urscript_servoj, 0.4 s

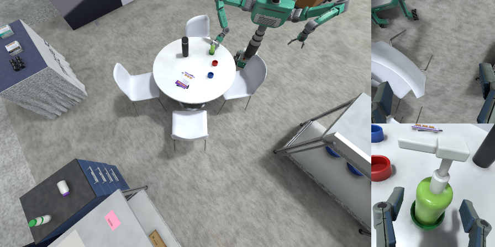R joints 132 57 14 125 15 63 127, 530 -495 840, 77 -39 -51, -45 -89 0, 84. L joints 152 46 37 109 -54 -79 40, 444 346 1028, 0 0 -100, 0 100 0, 116. Torso joints 221. Base. Camera 2070 -191 2160, -32 -16 -94, -39 92 -3
servoj([2.2968, 0.9959, 0.2523, 2.1780, 0.2647, 1.1059, 2.2112]) # right
rq_move(71) # right
servoj([2.6506, 0.8114, 0.6403, 1.9030, -0.9447, -1.3736, 0.6914]) # left
rq_move(0) # left
set_torso([0.221])
set_base([0.000, 0.000, 0.0000])

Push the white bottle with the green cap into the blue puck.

servoj([2.4999, 0.9751, 0.2353, 2.3861, 0.3618, 1.1308, 2.1119]) # right
servoj([2.6479, 0.8115, 0.6394, 1.9026, -0.9464, -1.3712, 0.6908]) # left
set_torso([0.222])
set_base([0.000, 0.000, 0.0001])
